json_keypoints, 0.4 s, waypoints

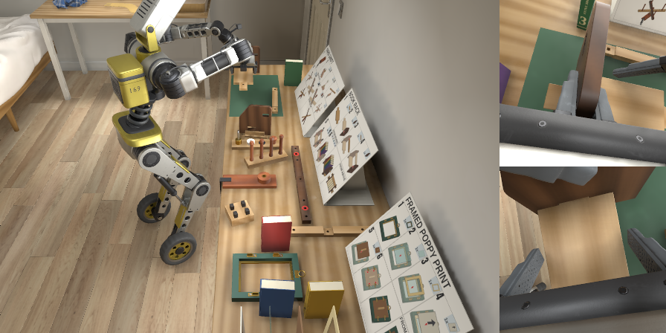R 548 79 123, 29 48 -83, 86 -52 0, 110. L 597 133 175, 60 -37 -71, -52 -85 0, 14. Base. Camera -423 -1538 1068, 40 65 -65, 85 -53 0
{"right": {"points": [512.9, 21.3, 222.5, 491.8, 112.9, 123.5, 603.2, 45.9, 123.2]}, "left": {"points": [524.6, 177.0, 260.4, 588.1, 118.6, 175.3, 605.9, 147.5, 175.5]}, "base": [0.0, 0.0, 0.000]}

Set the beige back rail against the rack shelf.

{"right": {"points": [510.4, 11.5, 261.3, 506.4, 92.7, 162.2, 583.5, 46.4, 162.0]}, "left": {"points": [524.5, 177.7, 261.9, 591.6, 124.9, 177.1, 602.1, 141.9, 177.1]}}
